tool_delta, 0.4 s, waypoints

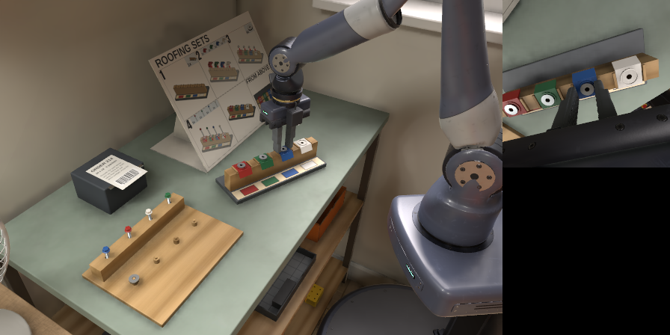R 85 591 857, 0 100 0, 83 0 55, 25. Base. Camera 672, 1 61 79, 100 -1 0

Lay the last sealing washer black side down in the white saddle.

R480436474500500500503
